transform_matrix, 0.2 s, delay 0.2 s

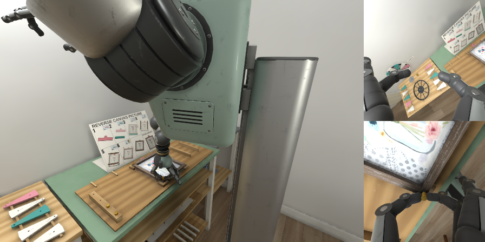R 276 -258 39, 0 0 -100, -98 -18 0, 7, tips 0 -14 128, 23 78 145, 0 11 129, -23 89 140. L 499 12 666, 68 -34 -65, -73 -45 -52, 53, tips 0 36 132, 23 -103 129, 0 -34 134, -23 -102 129. Base. Camera -32 434 611, 28 -91 -32, -95 -30 2
right matrix: 0.181 -0.984 0.003 0.276 -0.984 -0.181 0.001 -0.258 0.000 -0.003 -1.000 0.039; gripper: 0.007; thumb: 0.000 -0.014 0.128; index: 0.023 0.078 0.145; middle: 0.000 0.011 0.129; ring: -0.023 0.089 0.140
left matrix: 0.113 -0.726 0.678 0.499 -0.824 -0.450 -0.344 0.012 0.555 -0.520 -0.649 0.666; gripper: 0.053; thumb: 0.000 0.036 0.132; index: 0.023 -0.103 0.129; middle: 0.000 -0.034 0.134; ring: -0.023 -0.102 0.129
base: 0.000 0.000 0.000

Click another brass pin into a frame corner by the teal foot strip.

right matrix: 0.180 -0.984 0.004 0.276 -0.984 -0.180 0.001 -0.258 0.000 -0.004 -1.000 0.040; gripper: 0.016; thumb: 0.000 -0.019 0.127; index: 0.023 0.079 0.144; middle: 0.000 0.015 0.128
left matrix: 0.113 -0.726 0.679 0.499 -0.823 -0.451 -0.345 0.013 0.556 -0.520 -0.648 0.666; index: 0.023 -0.102 0.130; middle: 0.000 -0.035 0.134
